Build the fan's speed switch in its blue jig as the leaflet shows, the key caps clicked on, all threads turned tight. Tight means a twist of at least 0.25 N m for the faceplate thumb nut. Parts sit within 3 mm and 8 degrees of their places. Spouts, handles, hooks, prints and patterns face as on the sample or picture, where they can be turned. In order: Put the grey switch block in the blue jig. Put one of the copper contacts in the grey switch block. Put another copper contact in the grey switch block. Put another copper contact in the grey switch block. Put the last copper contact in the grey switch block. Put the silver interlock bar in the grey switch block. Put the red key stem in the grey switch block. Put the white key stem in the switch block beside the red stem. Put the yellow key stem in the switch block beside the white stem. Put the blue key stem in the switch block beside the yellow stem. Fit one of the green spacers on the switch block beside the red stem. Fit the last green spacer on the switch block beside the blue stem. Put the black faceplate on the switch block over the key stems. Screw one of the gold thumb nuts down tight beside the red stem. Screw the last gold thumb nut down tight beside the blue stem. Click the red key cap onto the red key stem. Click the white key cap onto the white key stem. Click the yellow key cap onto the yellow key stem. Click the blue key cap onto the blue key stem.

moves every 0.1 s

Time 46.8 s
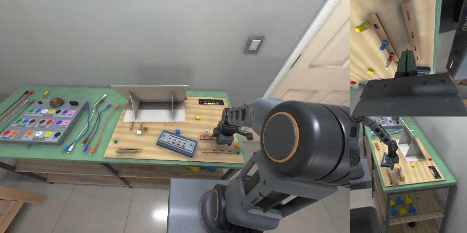C550 R552647330500600501487501401002e544539270 E502550

R439495506500508501500
R438498506500508501500
R438498506500507501500
R438498507500507500500
R438498507500508500500
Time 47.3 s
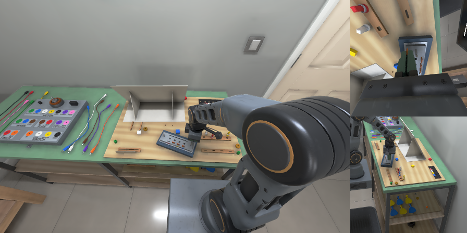C550 R520645333501600501474501403002e538539272 E502550

R438499507500508501500
R439499506500507501500
R444503506500506501500
R451508505500505501500
R467512504500503501500
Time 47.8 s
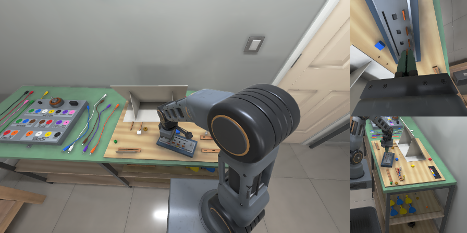C550 R491647336500600500463501407002e528542281 E502550

R483513502
R494509501
hold
hold
hold
R500503500500501500500
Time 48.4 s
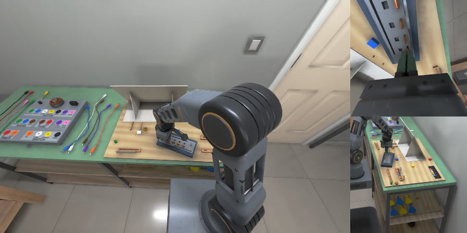C550 R488650336500600501463500407002e524544284 E502550

R500506500
R500507500
R500507500
R501505500
hold
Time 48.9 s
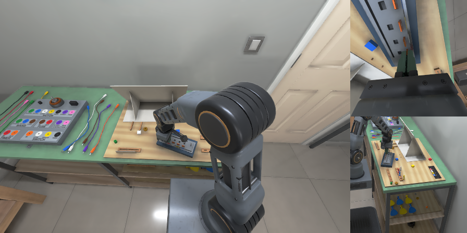C550 R488653336500600501462500407002e523545286 E502550

hold
R500504500
R500506500
R500508500
R500509500
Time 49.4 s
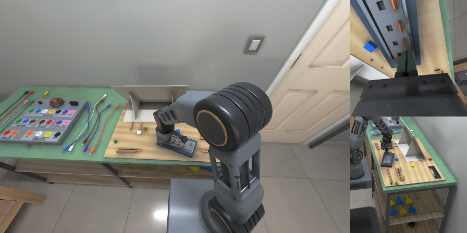C550 R488654337500600501462500407002e523545287 E502550

R500510500
R500511500
R500512500
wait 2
R500506500
R500502500499500500512
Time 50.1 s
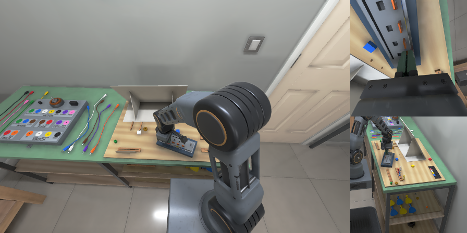C550 R488654337500600501462500407002e523545287 E502550

R500501500
hold
hold
hold
hold
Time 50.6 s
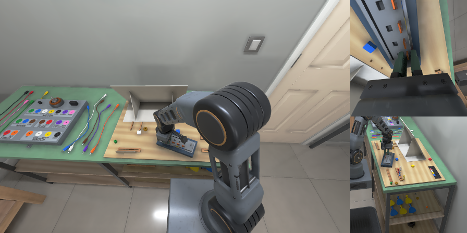C550 R488654336500600500462500407014e523545287 E502550

hold
hold
R500491500
R500482500
R500472500
R497469500500499500500
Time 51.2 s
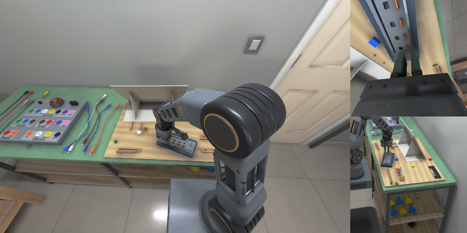C550 R488646336500600500462500407014e525543283 E502550

R485475497500497500500
R471487493500495500500
R456501490500492500500
R445510488500489500500
R439516486500487500500
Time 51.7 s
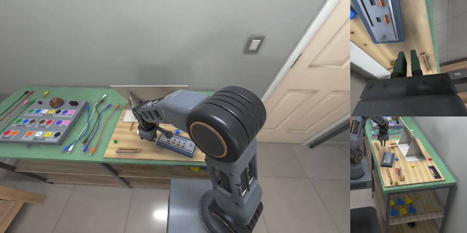C550 R468643332500600500475500403014e519545282 E502550

R439518486500486500500
R441518486500486501500
R443518487500487501500
R453516489500490501500
R464513492500493501500
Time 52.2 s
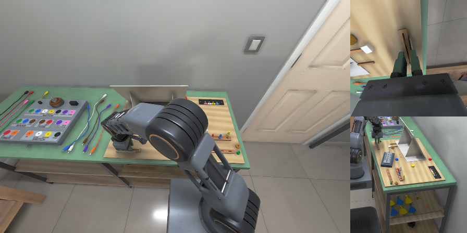C550 R440652325500600500497500400014e500556286 E502550

R480511496
R492510498
R498506499
hold
hold
hold
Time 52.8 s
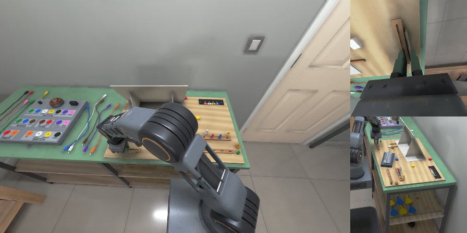C550 R436655324499600500498500400014e496559287 E502550

R500505499
R499510497
R499512497
R499510498
R500506500
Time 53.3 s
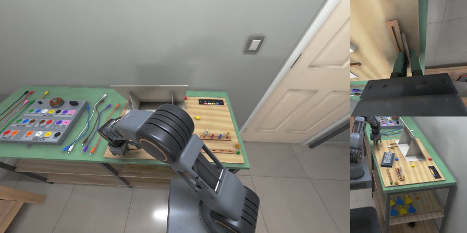C550 R435660323499600500498500400014e494561287 E502550

R500504500
hold
hold
R501500500500500500487
hold
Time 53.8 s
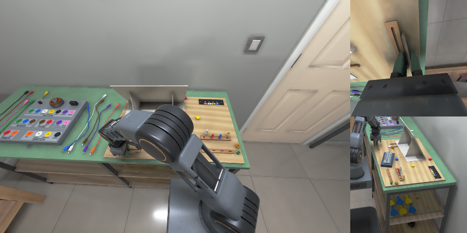C550 R435661323499600500498500400014e494561288 E502550

hold
hold
hold
hold
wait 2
R500494500
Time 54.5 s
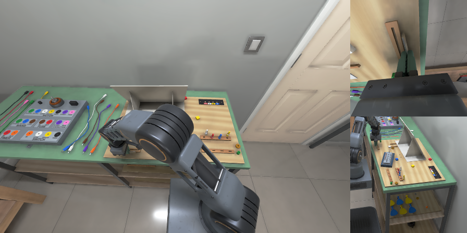C550 R435661323499600500498500400002e494561288 E502550

R502488500
R511484503500501500500
R523483506500502500500
R538484510500505500500
R549485512500508500500
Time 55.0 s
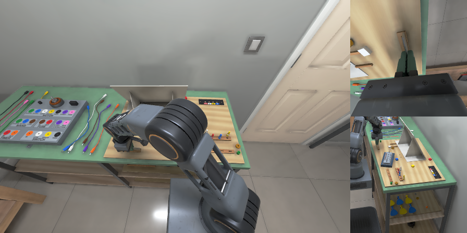C550 R444653326499600500495500400002e502555286 E502550

R556486514500509499500
R558486515500510499500
R559487515500510500500
R559487515500510500500
R559487515500510499500
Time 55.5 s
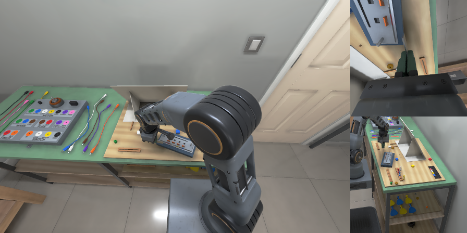C550 R475646333499600500477500403002e520545283 E502550

R558488515500510499500
R555491514500509499500
R550496512500508499500
R536505509500506500500
R522512506
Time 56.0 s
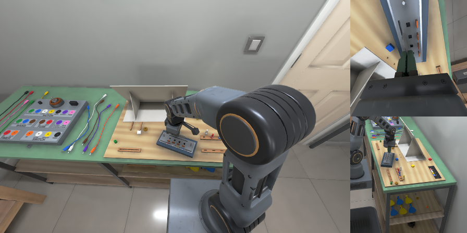C550 R500643339499600501464500407002e531541280 E502550

R510516503
R503516501500500499500
R501511500
hold
hold
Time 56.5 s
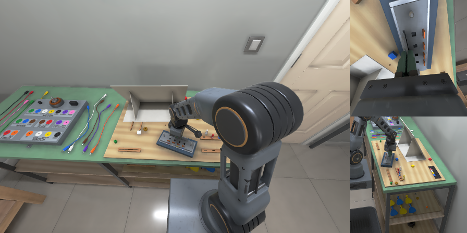C550 R504650340500600501462500407002e530543284 E502550

hold
R500503500
R500505500
R500507500
R500506500
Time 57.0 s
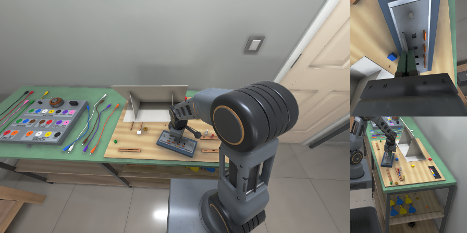C550 R504652340500600501462500407002e530543285 E502550

R500504500
hold
hold
hold
R501502500
R501504500
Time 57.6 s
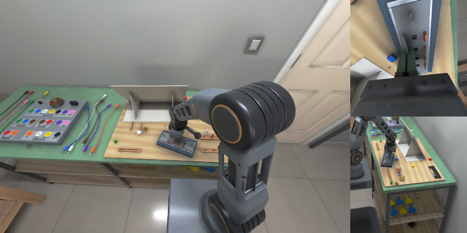C550 R504653340500600501462500407002e529543286 E502550

R500505500
R500504500
hold
hold
R500501500500500500512
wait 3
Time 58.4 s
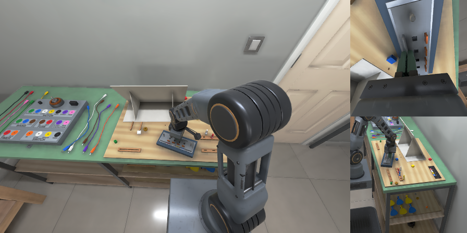C550 R504654340500600501462500407002e529544287 E502550

hold
R500500500
hold
hold
R501493500
R504485501
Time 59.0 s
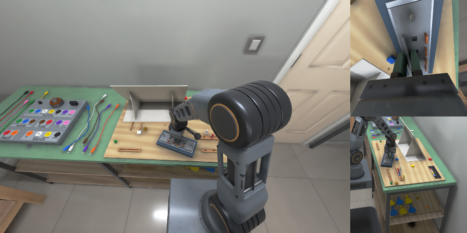C550 R504654340500600500462500407014e529544286 E502550

R516482502500499500500
R531483503500498500505
R546489505500498500500
R556495506500498500500
R561499507500497500500
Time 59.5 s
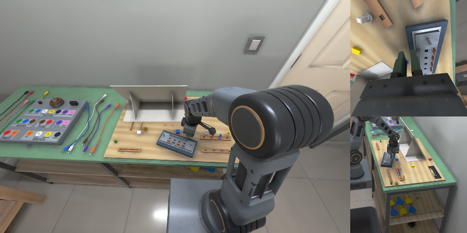C550 R522647342499600501465500406014e537541280 E502550

R561501506500497500500
R556503506500497499500
R549504505500497499500
R535506504
R521507502
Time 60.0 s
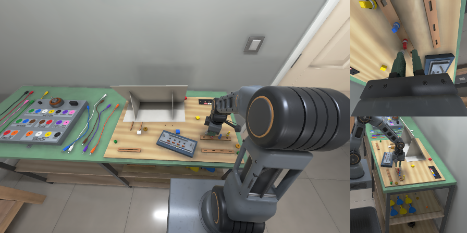C550 R549648345499600501470500405019e544541282 E502550

R509506501
R504502501
hold
hold
R499507500500498500500
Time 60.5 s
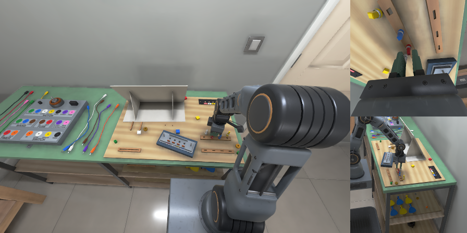C550 R551650345500600501470501405019e545542284 E502550

R500514500500496500500
R500516500500496500500
R500514500
R500509500
R500506500
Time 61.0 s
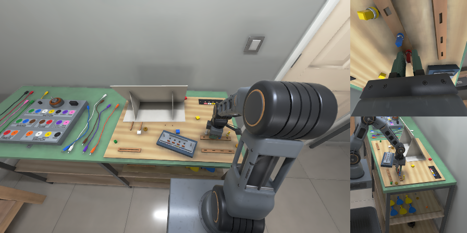C550 R551656345500600501474501403019e545544289 E502550

hold
hold
hold
R500499500500500500482
hold
hold
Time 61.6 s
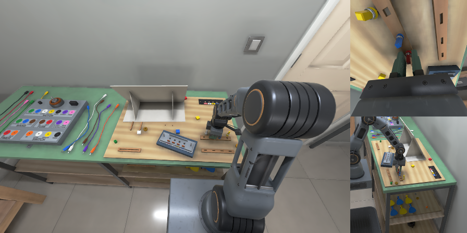C550 R551657345500600501474501403012e545544289 E502550

hold
hold
hold
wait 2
R500494500
R498488500
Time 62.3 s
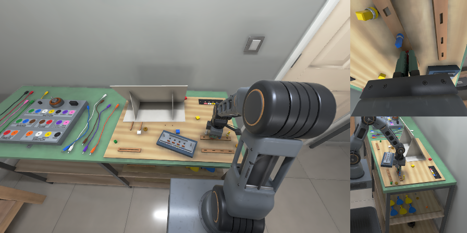C550 R551656345500600501474501403006e545543288 E502550

R487484499
R474485498500501500500
R458486496500502500500
R447487495500503500500
R440487494500504500500
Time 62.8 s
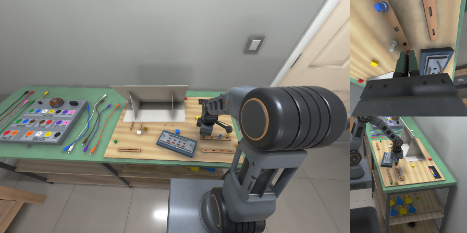C550 R535648344500600501471501404006e540541281 E502550

R438488495500504501500
R437489495500504501500
R438490494499504501500
R442494494500504500500
R449500495500503500500
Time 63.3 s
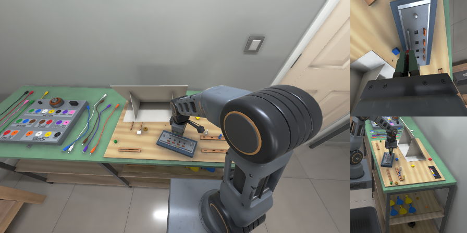C550 R503643341500600501464501407006e532541280 E502550

R465507497500502501500
R481511499
R493508500
hold
hold
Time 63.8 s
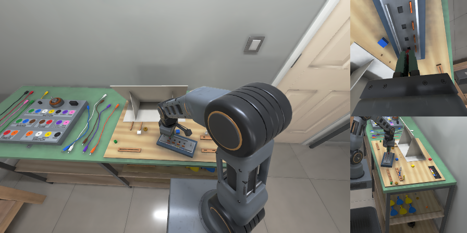C550 R492646340500600501463501407006e527543283 E502550

hold
R500503500
R500505500
R500506500
R500506500
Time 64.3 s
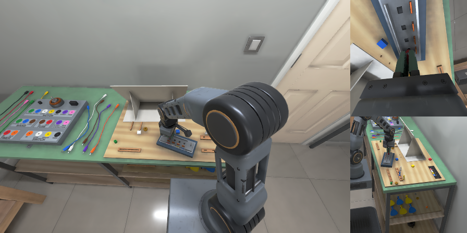C550 R492648340500600501463500407006e526544284 E502550

R500506500
R500505500
R500505500
R500505500
hold
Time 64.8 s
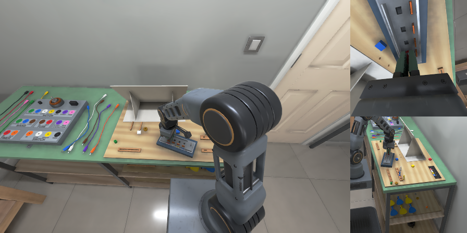C550 R492650340499600501463501407006e525544286 E502550

hold
R500501500500500500510
R500501500500500500507
hold
hold
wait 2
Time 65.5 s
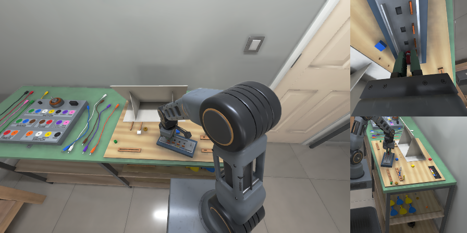C550 R492651340499600501463501407013e525544286 E502550

R500492500
R501484500
R503480501
R508481502500501500506
R522487505499504500500
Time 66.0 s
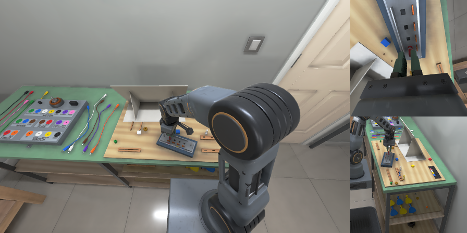C550 R495643340499600501462501408014e528542282 E502550

R538495509499508500500
R552502512500512500500
R560506514500515500500
R563508515500516499500
R563508515500516499500
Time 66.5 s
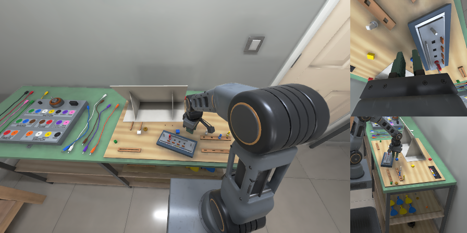C550 R524645347499600500441500419019e536541282 E502550

R559509514500515499500
R552510512500512500500
R537511509500508500500
R523510506501504499500
R510506503
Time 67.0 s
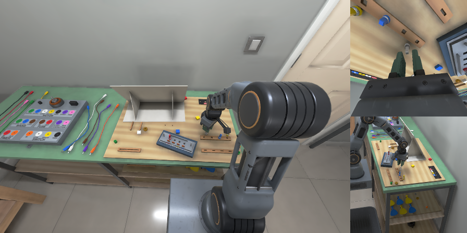C550 R544649352499600501429500430019e542543288 E502550

R503502501
hold
hold
R500507500500502500500
R500514500500503500500
R500516500
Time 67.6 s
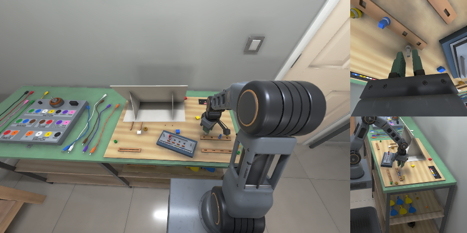C550 R544652352500600501427500431019e543544290 E502550

R501513500500501500500
R500509500
R500506500
hold
hold
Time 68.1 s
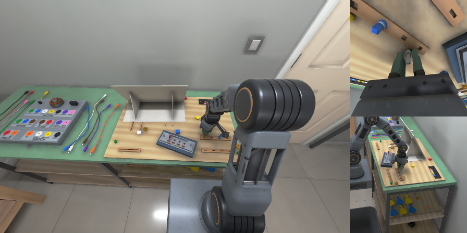C550 R544657352500600501427500432019e543546294 E502550

R500500500500500500481
hold
hold
hold
hold
hold
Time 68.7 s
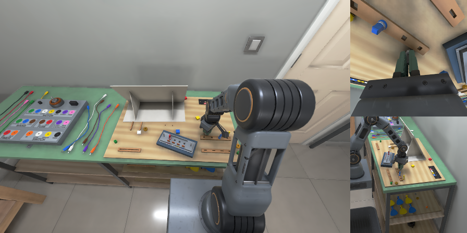C550 R544657352500600501427500432007e543546294 E502550

hold
hold
R500493500
R498487500
R487483496500497500500
R473483492500494500500
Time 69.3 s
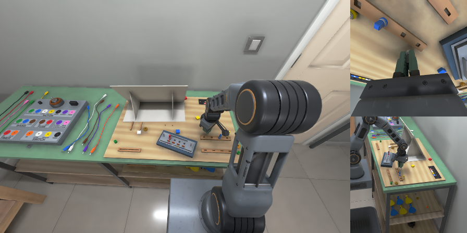C550 R542653351500600501428500431006e542544290 E502550

R457483486500489500500
R447484482500484500500
R441485480499482500500
R440486480499482500500
R443491482500483501500
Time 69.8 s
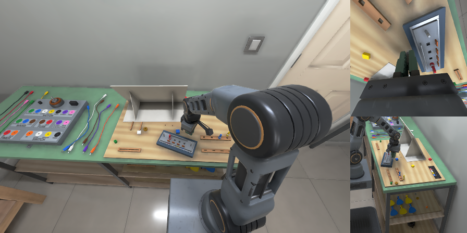C550 R515644342501600501449501414006e535541280 E502550

R449497484500485501500
R464504489500490501500
R480509494499495501500
R493508497
R498503499500500500500
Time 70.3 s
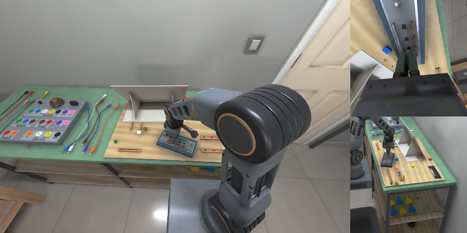C550 R499646337500600500463500407006e530542280 E502550

R500501500
hold
hold
R500503500
R500506500
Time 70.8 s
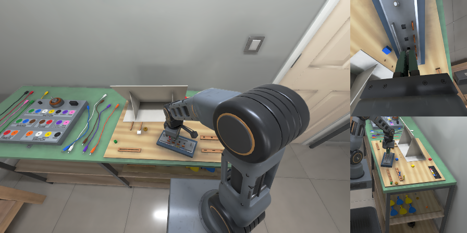C550 R499646337500600500462500407006e530542281 E502550

R500507500
R500505500
R500505500
R500505500
R500506500
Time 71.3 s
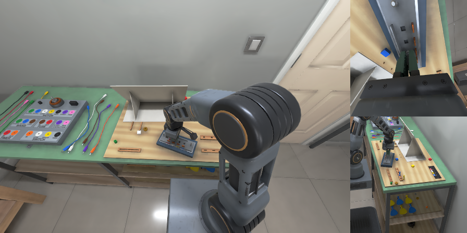C550 R499650337500600500462500407006e529543283 E502550

R500505500
R500503500
hold
hold
R500500500
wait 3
R500500500500500500510
R500500500500500500507
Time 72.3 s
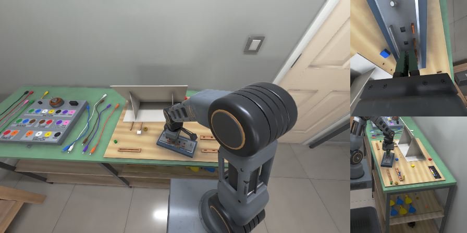C550 R499651337500600500462500407006e528543283 E502550

hold
hold
hold
hold
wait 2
R500493500
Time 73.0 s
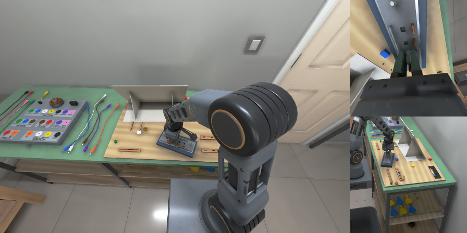C550 R499650337500600500462500407013e528543283 E502550

R501486500
R503481500
R507481502500500500506
R519486504
R534493505500502500500
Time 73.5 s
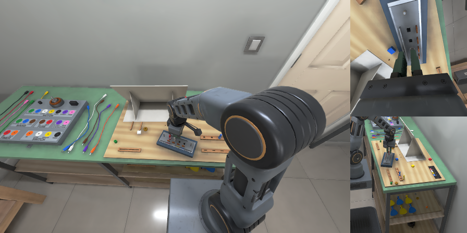C550 R504642338500600500462500407014e532541278 E502550

R549499507500503500500
R557503509500504500500
R561505511500505500500
R562505510500505500500
R563505510500505500500
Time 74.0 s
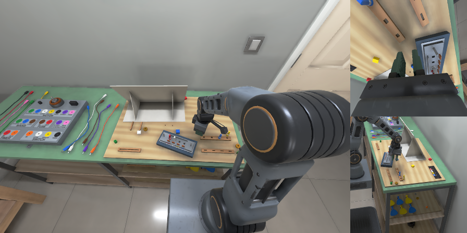C550 R535644343499600501455500411019e540540277 E502550

R563506510500505499500
R563506511500505499500
R562506510500505499500
R558507509500504499500
R551508508500503499500
